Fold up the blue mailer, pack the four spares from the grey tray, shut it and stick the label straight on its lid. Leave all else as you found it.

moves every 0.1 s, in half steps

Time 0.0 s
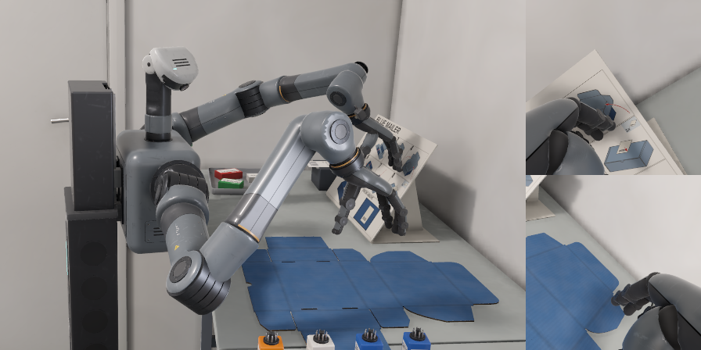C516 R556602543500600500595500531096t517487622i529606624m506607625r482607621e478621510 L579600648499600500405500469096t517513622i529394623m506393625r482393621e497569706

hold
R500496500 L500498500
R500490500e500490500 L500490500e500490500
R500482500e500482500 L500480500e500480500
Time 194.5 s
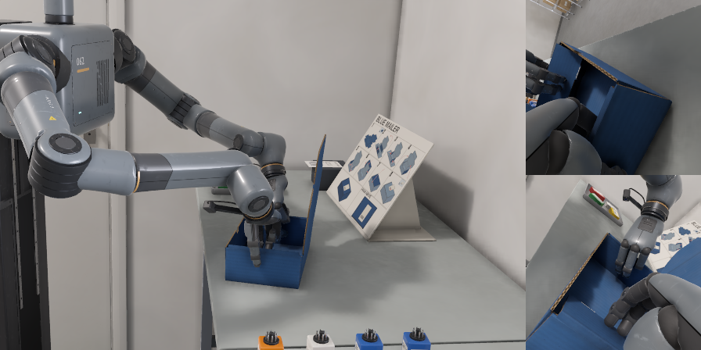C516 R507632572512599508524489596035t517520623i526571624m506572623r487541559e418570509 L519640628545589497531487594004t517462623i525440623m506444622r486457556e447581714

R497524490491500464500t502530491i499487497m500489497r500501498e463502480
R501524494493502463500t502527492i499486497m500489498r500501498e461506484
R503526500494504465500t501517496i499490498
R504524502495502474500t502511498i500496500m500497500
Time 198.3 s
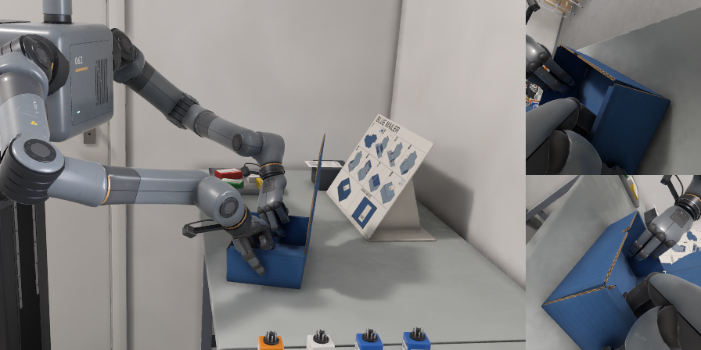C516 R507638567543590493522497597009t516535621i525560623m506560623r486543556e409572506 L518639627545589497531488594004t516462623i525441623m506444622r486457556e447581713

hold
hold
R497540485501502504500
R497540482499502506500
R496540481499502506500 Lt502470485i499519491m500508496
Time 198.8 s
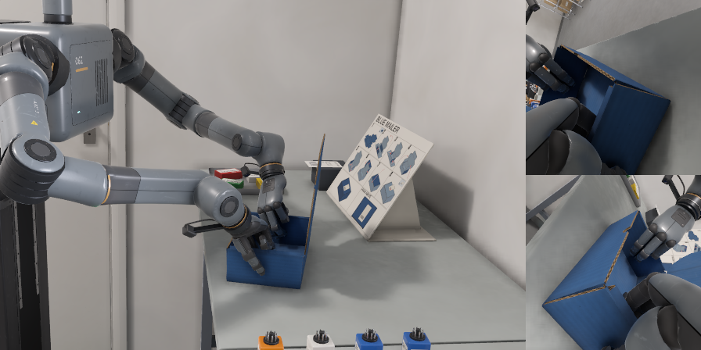C516 R507638567542590492522498597008t516535621i525560623m506560623r486543556e409572506 L518639627545589497531488594004t516462623i525440623m506444622r486457556e447581713

R496540478499502506500
R495540474499502506500
R494540472
L504506499
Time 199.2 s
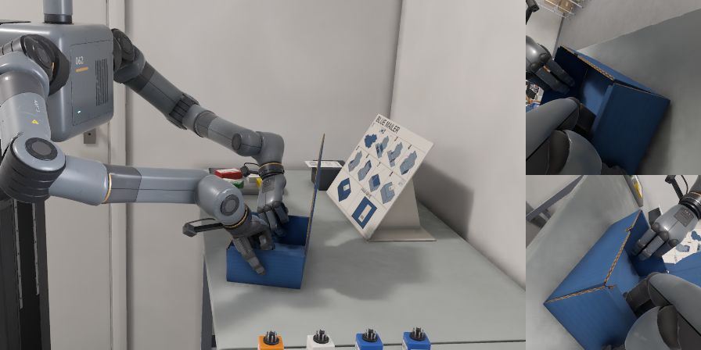C516 R507638567542590491522500598008t516536621i525560623m506561623r486544556e409572506 L518639627545589497531488594004t517462623i525440623m506444622r486457556e447581714

R495540474 L504506499
R495542474
R495542474501504504500 L504506499
hold
hold
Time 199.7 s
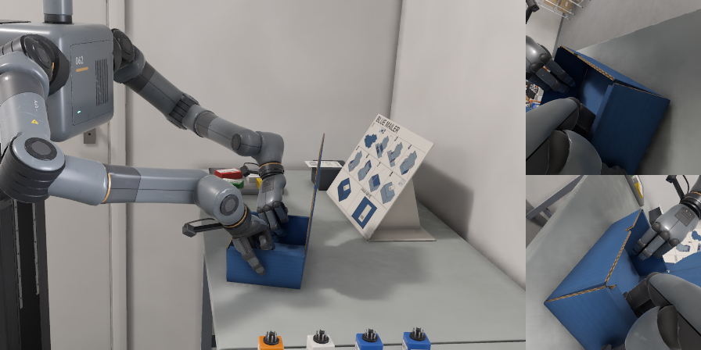C516 R507638567543590490522500598008t516537621i525561623m506561623r486544556e409572506 L518639627545589497531488594004t517462623i525440623m506444622r486457556e447581713

R495540474499504506500
R495536474498504507500
R497534475498502507500
R496530478496502505500t505526488i499485494m500486494r500499500 Lt501471486
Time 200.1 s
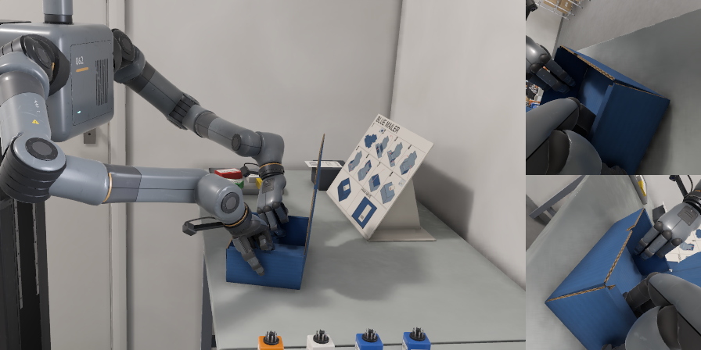C516 R507638566542590488522503598007t516537621i525561623m506561623r486544556e409572506 L518639627545589497531488594004t517462623i525440623m506444622r486457556e447582713

R497528480 L505506504
R497524480498502504500
R497522480496502505500
R497518480496504505500
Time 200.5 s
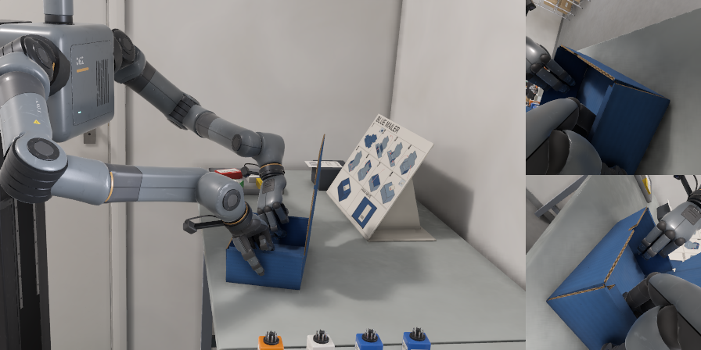C516 R507638565541590485522506597006t516538621i525561623m506561623r486544556e410572506 L518640626545589496532488594004t517462623i525440623m506443622r486457556e447582713

hold
R497518482500502503500
hold
hold
R498522484
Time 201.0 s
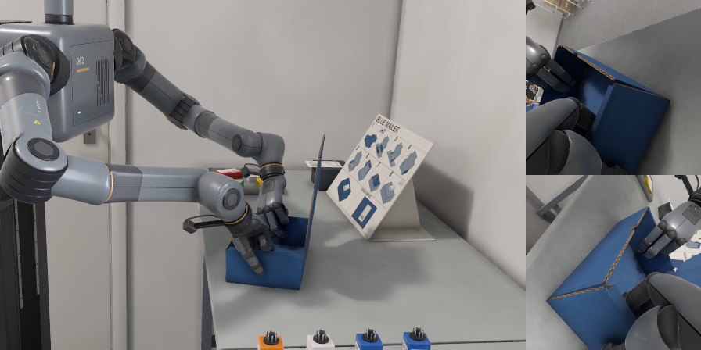C516 R507638565541590485522507597006t516538621i525561623m506561623r486544556e410572506 L518640626545589496532488594004t517462623i525440623m506443623r486457556e447582713

R498526487497502502500
R499532488495502504500
R498538491496502505500
R500540493496504505500
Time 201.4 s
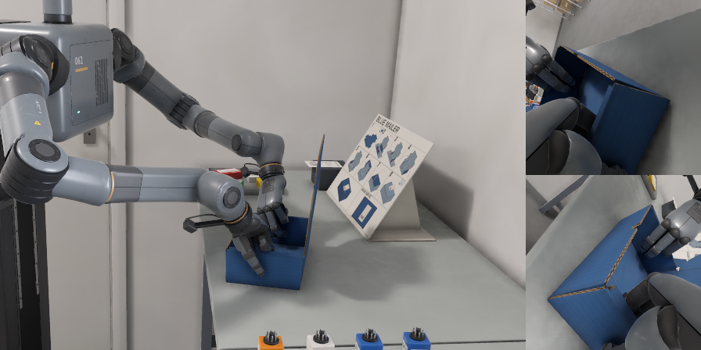C516 R507638565541589482522509597004t516538621i525559623m506559622r486543555e411572506 L518639626545589497532488594004t517462623i525440623m506443623r486457556e447581713

R498542494495502506500
R498544494496502505500
R499544496 L506504505
R498544494
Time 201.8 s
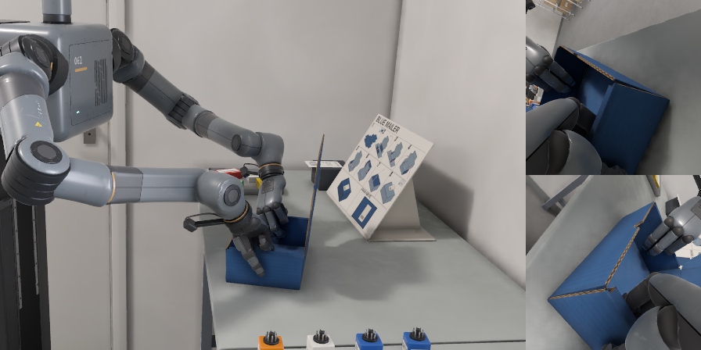C516 R507638566541589480523512597003t516537621i524557622m506557622r486543554e411573507 L518640627545589497531488594004t517462623i525440623m506443623r486457556e447582713

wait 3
Rt504521492i499491497m500492497
R498544491t503514496i500495499m500495499
R498546491t503509498i500497500m500497500
Rt502507498i500499500m500499500
